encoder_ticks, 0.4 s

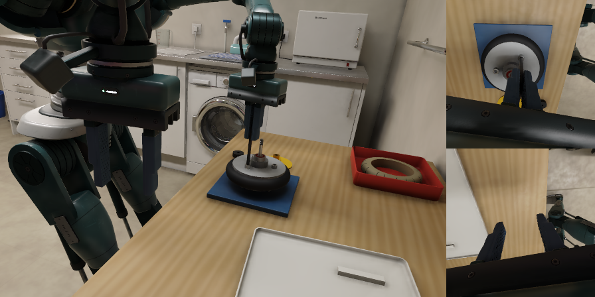R joints 51 97 -55 121 92 -85 115, 316 -431 192, -1 -1 -100, -100 0 1, 49. L joints 100 -5 -113 77 -74 69 147, 431 -92 147, 0 0 -100, -93 36 0, 5. Torso joints 434. Base. Camera 477 -728 371, -15 91 -38, 98 19 6
2626,3152,1417,3423,3091,1083,3360,49,3185,1986,765,2928,1206,2839,3718,5,434,0,0,2048

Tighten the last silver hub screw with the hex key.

2626,3152,1418,3423,3091,1083,3360,49,3188,1987,768,2927,1209,2842,3717,0,434,0,0,2048
